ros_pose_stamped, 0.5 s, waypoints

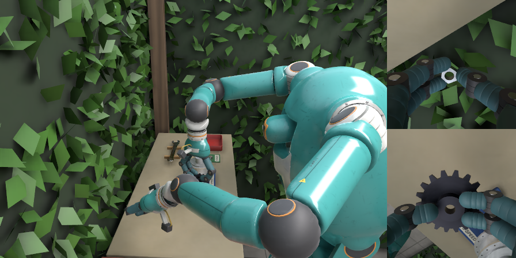R 400 1 103, 0 0 -100, 82 -58 -1, 21, tips 0 -22 130, 12 16 131, -12 17 131. L 569 165 93, 66 -44 -61, 67 71 22, 6, tips 0 13 145, 12 -9 147, -12 -12 146. Base. Camera 355 895 652, 6 -92 -39, -100 -6 -1
right_pose: {position: {x: 0.4001, y: 0.0011, z: 0.1028}, orientation: {x: -0.888, y: -0.460, z: 0.001, w: 0.003}}
right_gripper: {position: 0.0212}
right_thumb: {thumb_x: 0.0000, thumb_y: -0.0218, thumb_z: 0.1299}
right_index: {index_x: 0.0115, index_y: 0.0156, index_z: 0.1309}
right_middle: {middle_x: -0.0115, middle_y: 0.0175, middle_z: 0.1310}
left_pose: {position: {x: 0.5690, y: 0.1646, z: 0.0934}, orientation: {x: 0.375, y: 0.815, z: -0.069, w: 0.438}}
left_gripper: {position: 0.0065}
left_thumb: {thumb_x: 0.0000, thumb_y: 0.0130, thumb_z: 0.1451}
left_index: {index_x: 0.0115, index_y: -0.0088, index_z: 0.1469}
left_middle: {middle_x: -0.0115, middle_y: -0.0124, middle_z: 0.1458}
base: {forward: 0.0000, left: 0.0000, turn_left: 0.000}

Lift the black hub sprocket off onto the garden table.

right_pose: {position: {x: 0.3998, y: 0.0020, z: 0.0174}, orientation: {x: -0.888, y: -0.460, z: 0.000, w: 0.008}}
right_gripper: {position: 0.0066}
right_thumb: {thumb_x: 0.0000, thumb_y: -0.0158, thumb_z: 0.1269}
right_index: {index_x: 0.0115, index_y: 0.0107, index_z: 0.1288}
right_middle: {middle_x: -0.0115, middle_y: 0.0117, middle_z: 0.1282}
left_pose: {position: {x: 0.5688, y: 0.1645, z: 0.0936}, orientation: {x: 0.375, y: 0.814, z: -0.068, w: 0.438}}
left_gripper: {position: 0.0000}
left_thumb: {thumb_x: 0.0000, thumb_y: 0.0049, thumb_z: 0.1420}
left_index: {index_x: 0.0115, index_y: -0.0031, index_z: 0.1444}
left_middle: {middle_x: -0.0115, middle_y: -0.0057, middle_z: 0.1431}
base: {forward: 0.0000, left: 0.0001, turn_left: 0.000}
